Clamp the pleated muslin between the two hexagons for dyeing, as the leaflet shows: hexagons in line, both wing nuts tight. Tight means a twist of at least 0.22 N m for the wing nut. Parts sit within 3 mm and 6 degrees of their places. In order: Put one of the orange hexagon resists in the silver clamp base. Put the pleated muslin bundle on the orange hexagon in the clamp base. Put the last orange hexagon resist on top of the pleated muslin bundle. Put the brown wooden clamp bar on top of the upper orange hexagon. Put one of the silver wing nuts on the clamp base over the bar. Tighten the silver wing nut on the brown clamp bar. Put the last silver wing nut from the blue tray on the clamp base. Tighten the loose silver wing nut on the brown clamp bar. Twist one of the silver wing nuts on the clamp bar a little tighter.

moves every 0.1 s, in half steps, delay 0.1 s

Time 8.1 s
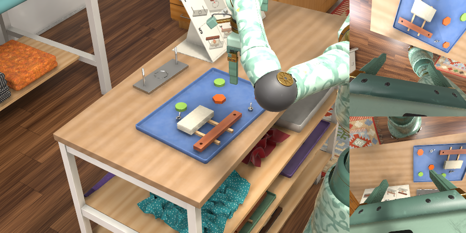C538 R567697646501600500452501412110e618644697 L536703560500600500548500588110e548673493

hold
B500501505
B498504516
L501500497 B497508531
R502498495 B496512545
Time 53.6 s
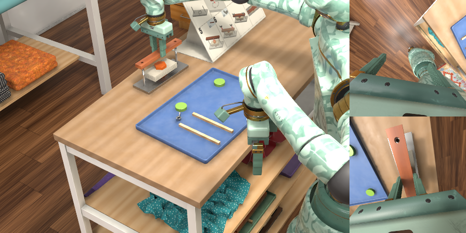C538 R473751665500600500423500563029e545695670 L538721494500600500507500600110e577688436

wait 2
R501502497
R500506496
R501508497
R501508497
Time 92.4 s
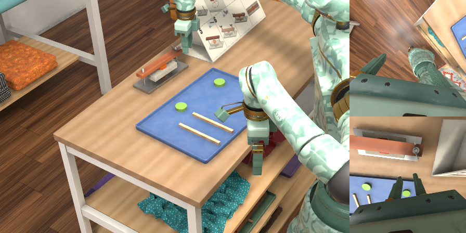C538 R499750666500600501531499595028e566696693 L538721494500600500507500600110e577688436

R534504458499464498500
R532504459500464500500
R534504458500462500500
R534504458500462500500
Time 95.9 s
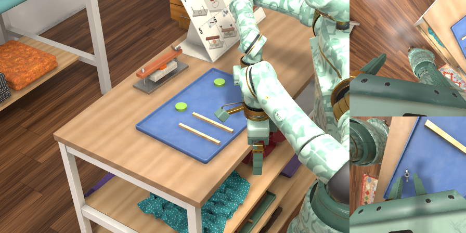C538 R548765606500600501400500498028e549699677 L538721494500600500507500600110e577688436

R503504501498512501500
R504512503498526501500
R504522503498528501500
R503530501500524500500
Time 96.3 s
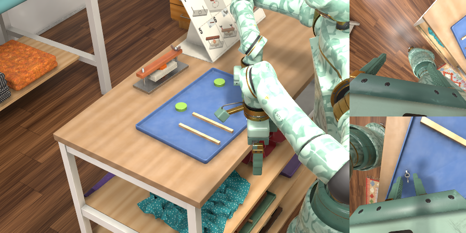C538 R549767607500600500401500510028e550700678 L538721494500600500507500600110e577688436

R501532502500514500500
R501530502
R501518502
hold
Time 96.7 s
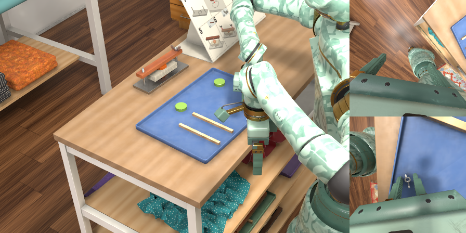C538 R549773607500600500402500519028e550705678 L538721494500600500507500600110e577688436

R502500499
R502500499500500500472
hold
hold
hold
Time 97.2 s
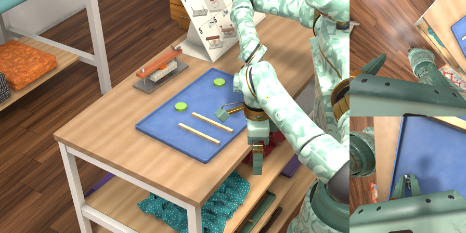C538 R549774607500600500402500519015e550706678 L538721494500600500507500600110e577688436

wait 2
R502490499
R502478499
R500466500
R500458500
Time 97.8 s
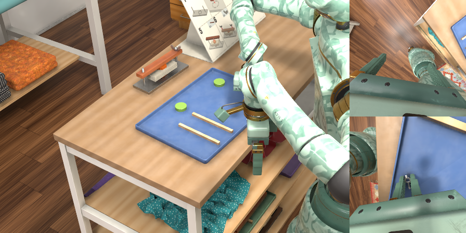C538 R549772607500600500402500518015e550705678 L538721494500600500507500600110e577688436

R503464501
R503474501
R500486500
hold
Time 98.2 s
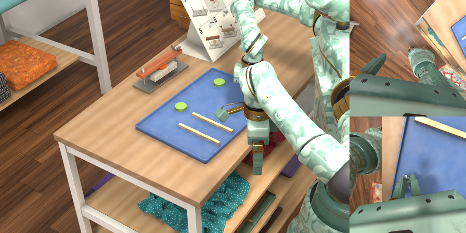C538 R549764607500600500402500519015e550700679 L538721494500600500507500600110e577688436

hold
hold
R502486499
R503468501
